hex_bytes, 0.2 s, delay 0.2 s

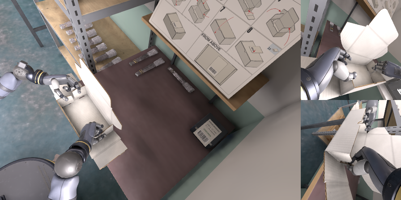R -114 697 191, 60 75 26, -46 5 89, 0, tips 16 41 124, 16 55 124, 7 45 62, -10 43 56, -22 42 50. L -269 672 359, 63 28 -72, -75 -2 -66, 29, tips 12 -16 124, 15 -78 125, 6 -44 74, -10 -41 66, -21 -39 60. Base. Camera 1528, 11 88 46, 99 -13 0

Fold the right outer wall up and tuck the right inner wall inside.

800800800800800800FF4800800800800800800800800800800800800800800800800800800800800800AD5800800800800800800800800800800800800800800800800800800
